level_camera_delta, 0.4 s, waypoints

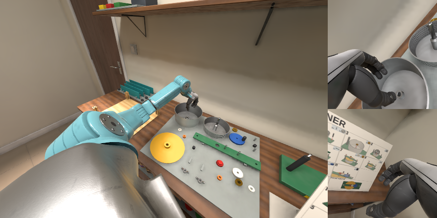R 518 294 -237, 0 100 0, 96 0 29, 60, tips 15 9 125, 24 84 126, 6 84 125. L 181 436 586, 0 100 -1, -75 -1 -67, 42, tips 15 -18 124, 24 -76 125, 6 -75 125. Base. Head 58 38. Camera 577, 0 61 79, 100 0 0

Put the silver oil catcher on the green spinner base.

R500500500500500500499t500500500i500500500m500500500 L493512526501499500502t500502500i500499500m500499500 B500500500 E499500
